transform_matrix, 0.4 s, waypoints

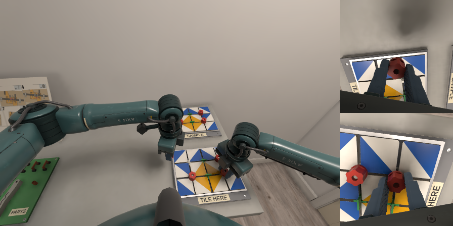R 366 -205 47, 1 1 -100, -90 -44 -1, 26. L 399 -1 115, 0 0 -100, 97 -24 0, 25. Base. Head 0 42. Camera 112 0 572, 74 0 -67, 0 -100 0
right matrix: 0.437 -0.899 0.005 0.366 -0.899 -0.437 0.012 -0.205 -0.008 -0.010 -1.000 0.047; gripper: 0.026
left matrix: 0.239 0.971 0.002 0.399 0.971 -0.239 0.001 -0.001 0.002 0.001 -1.000 0.115; gripper: 0.025
base: 0.000 0.000 0.000
head: -0.002 0.741

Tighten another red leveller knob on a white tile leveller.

right matrix: -0.160 -0.987 0.004 0.366 -0.987 0.160 0.010 -0.205 -0.010 -0.003 -1.000 0.047; gripper: 0.000
left matrix: 0.239 0.971 0.002 0.399 0.971 -0.239 0.001 -0.001 0.002 0.001 -1.000 0.116; gripper: 0.000
head: -0.003 0.740
